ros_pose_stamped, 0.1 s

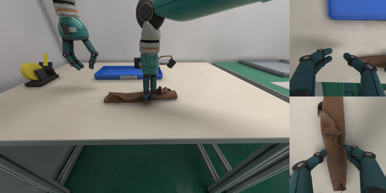R 507 -12 22, 1 1 -100, -100 -8 -1, 38, tips 0 -35 145, 12 20 146, -12 21 146. L 582 238 109, 0 1 -100, -2 -100 -1, 28, tips 0 23 145, 12 -22 146, -12 -22 147. Base. Head 0 34. Camera 195 0 223, 83 0 -56, 0 -100 0
right_pose: {position: {x: 0.5068, y: -0.0120, z: 0.0222}, orientation: {x: -0.734, y: 0.679, z: -0.002, w: 0.008}}
right_gripper: {position: 0.0384}
right_thumb: {thumb_x: 0.0000, thumb_y: -0.0352, thumb_z: 0.1449}
right_index: {index_x: 0.0115, index_y: 0.0198, index_z: 0.1456}
right_middle: {middle_x: -0.0115, middle_y: 0.0208, middle_z: 0.1464}
left_pose: {position: {x: 0.5823, y: 0.2380, z: 0.1094}, orientation: {x: -1.000, y: 0.009, z: -0.002, w: 0.007}}
left_gripper: {position: 0.0278}
left_thumb: {thumb_x: 0.0000, thumb_y: 0.0229, thumb_z: 0.1454}
left_index: {index_x: 0.0115, index_y: -0.0218, index_z: 0.1465}
left_middle: {middle_x: -0.0115, middle_y: -0.0221, middle_z: 0.1466}
base: {forward: 0.0000, left: 0.0000, turn_left: 0.000}
head: {pan: 0.001, tilt: 0.600}

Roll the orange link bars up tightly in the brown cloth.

right_pose: {position: {x: 0.5088, y: -0.0120, z: 0.0212}, orientation: {x: -0.734, y: 0.679, z: -0.002, w: 0.008}}
right_gripper: {position: 0.0346}
right_thumb: {thumb_x: 0.0000, thumb_y: -0.0304, thumb_z: 0.1442}
right_index: {index_x: 0.0115, index_y: 0.0228, index_z: 0.1466}
right_middle: {middle_x: -0.0115, middle_y: 0.0228, middle_z: 0.1464}
left_pose: {position: {x: 0.5822, y: 0.2381, z: 0.1095}, orientation: {x: -1.000, y: 0.009, z: -0.002, w: 0.007}}
left_gripper: {position: 0.0279}
left_thumb: {thumb_x: 0.0000, thumb_y: 0.0230, thumb_z: 0.1454}
left_index: {index_x: 0.0115, index_y: -0.0219, index_z: 0.1464}
left_middle: {middle_x: -0.0115, middle_y: -0.0222, middle_z: 0.1465}
